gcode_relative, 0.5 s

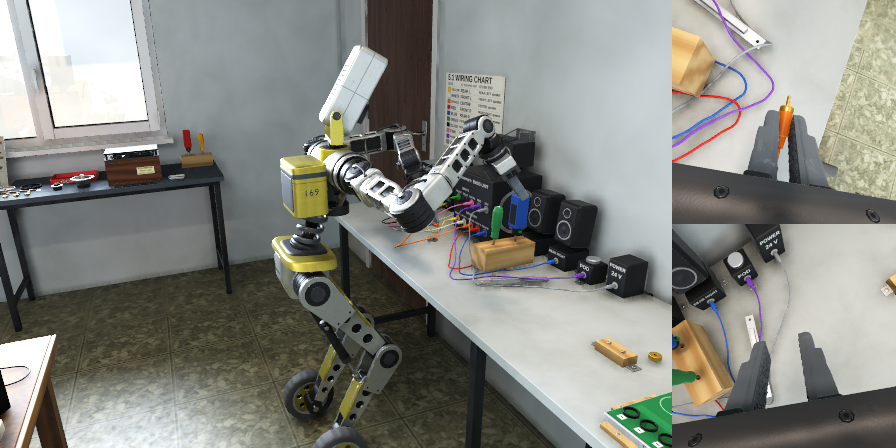R 383 -479 308, 54 -20 -82, -35 -94 0, 26. L 275 -220 168, 10 -57 -82, -99 -16 0, 10. Base. Camera -505 -1565 698, 31 89 -33, 94 -34 -4

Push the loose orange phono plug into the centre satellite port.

T1 G91 G1 X0.0 Y0.4 Z-0.3 A0.0 B0.0 C-0.1 S27.0
T2 G91 G1 X56.1 Y41.9 Z65.8 A-0.2 B0.0 C20.2 S0.0
